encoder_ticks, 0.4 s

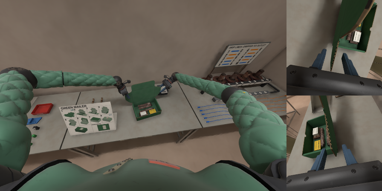R joints 61 35 -86 63 128 -71 -96, 849 -178 179, -29 71 -64, 95 31 -9, 45. L joints 79 44 -110 99 87 -46 -18, 743 150 207, 3 -35 -94, -95 -31 9, 45. Torso joints 943. Base. Head 0 50. Camera 145 0 937, 64 0 -77, 0 -100 0
2747,2447,1074,2759,3502,1243,952,45,2942,2545,793,3178,3043,1529,1847,45,943,0,0,2048,2050,2616

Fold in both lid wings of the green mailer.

2738,2443,1072,2768,3497,1260,954,1,2932,2535,786,3170,3024,1547,1857,0,943,0,0,2048,2051,2616
